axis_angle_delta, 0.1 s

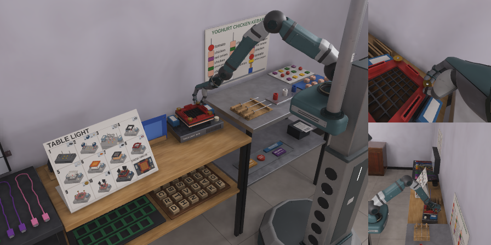R 613 348 119, -1 31 -95, 99 15 4, 15, tips 10 32 124, 23 62 125, 6 63 125. Base. Camera -704 1293 1033, 71 -46 -54, -56 -83 -3

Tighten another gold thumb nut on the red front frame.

position: 0.0 0.2 -0.1; rotation: 0.63 0.37 -0.68 0.6; gripper: 0.1; thumb: 0.6 1.0 -0.3; index: -0.1 -0.5 -0.1; middle: 0.0 -0.5 -0.1
base: 0.0 0.0 0.0
